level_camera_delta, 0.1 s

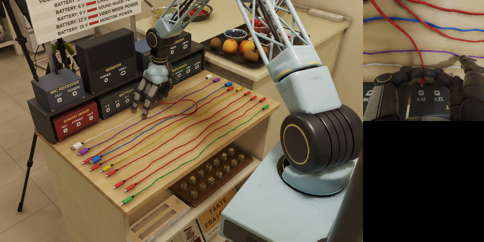R -103 795 1250, -9 100 2, -70 -5 -72, 0, tips 0 -13 158, 30 94 177, 0 8 161, -30 94 177. Camera 832, 0 59 81, 100 0 0

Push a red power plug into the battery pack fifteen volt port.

R499500502500500500500t500504498i500500500m500492496r500500500
